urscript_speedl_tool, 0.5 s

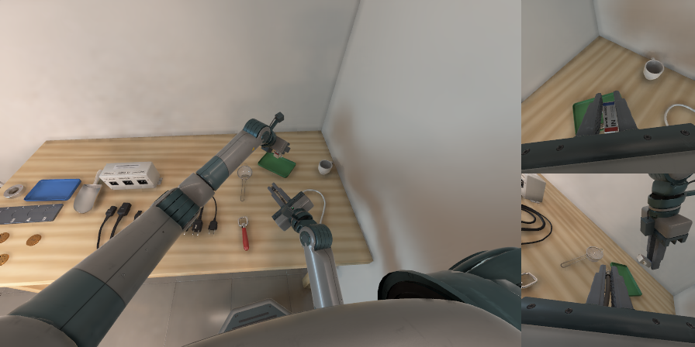R 48 612 429, -40 31 86, 76 -42 50, 11. L 105 594 634, 46 74 50, 75 -1 -66, 24. Camera 747, 0 77 63, 100 0 0

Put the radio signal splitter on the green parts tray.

speedl(in_tool([0.000, -0.007, 0.026, 0.12, -0.08, 0.58]), a=5) # right
rq_move(255) # right
speedl(in_tool([0.039, -0.038, 0.035, 0.14, 0.06, -0.14]), a=5) # left
rq_move(255) # left
